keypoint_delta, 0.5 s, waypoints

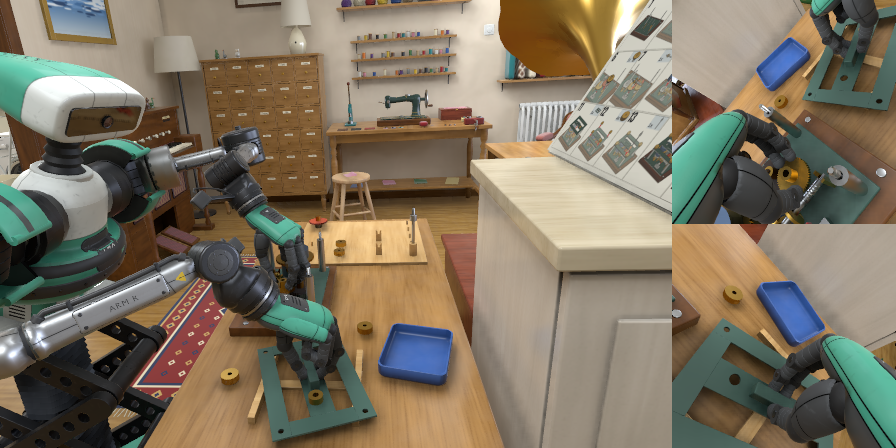R -56 404 534, 3 100 1, 98 -3 20, 8, tips 15 33 124, 25 55 125, 8 56 125, -11 43 56, -22 42 51. L -121 363 743, -1 100 -1, -91 0 42, 25, tips 15 -27 124, 24 -67 125, 7 -67 125, -10 -40 66, -22 -39 60. Base. Camera 435, -2 33 94, 100 6 0

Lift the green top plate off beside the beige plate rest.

R499500500496501500506501501t500497500i501503500m501503501r500500500l501500500 L500500500514500494486499507t500492500i500509500m500509500r500500500l500500500 B500500500
